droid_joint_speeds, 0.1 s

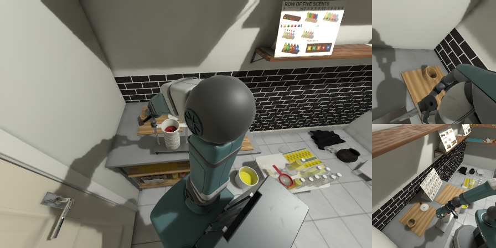R joints 6 -3 134 13 0, 485 -32 1065, 0 0 -100, 99 -11 0, 15, tips 13 26 124, 17 66 125, 6 45 69. Torso joints 649. Base. Head -39 49. Camera 1 123 1598, 51 -42 -75, -63 -77 0

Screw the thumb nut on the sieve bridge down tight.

[0.00, 0.00, 0.00, 0.00, 0.00, 1.00, -0.033, -0.154, 0.037, -0.013, 0.144, 0.038, 0.000, 0.000, 0.000, 0.000, 0.000, 0.000, 0.00, 0.00, 0.00]
